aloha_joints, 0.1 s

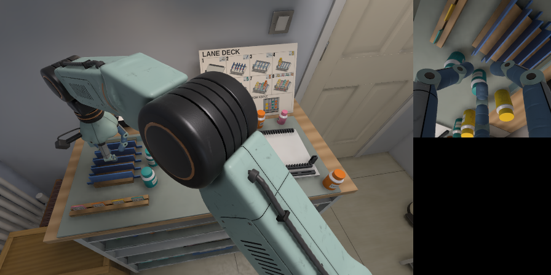R joints -43 40 63 -6 72 38, 448 418 1028, 0 0 -100, 99 12 0, 26, tips 0 -22 147, 18 10 147, -18 10 147. Torso joints 272. Base. Head -9 50. Camera 49 198 1518, 64 -10 -76, -15 -99 0
[-0.751, 0.691, 1.098, -0.101, 1.258, 0.659, 0.18, 0.000, -0.022, 0.147, 0.018, 0.010, 0.147, -0.018, 0.010, 0.147, 0.272, 0.000, 0.000, 0.000, -0.152, 0.866]

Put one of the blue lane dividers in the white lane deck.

[-0.780, 0.792, 0.995, -0.103, 1.263, 0.766, 0.19, 0.000, -0.022, 0.147, 0.018, 0.010, 0.147, -0.018, 0.010, 0.147, 0.272, 0.000, 0.000, 0.000, -0.153, 0.866]
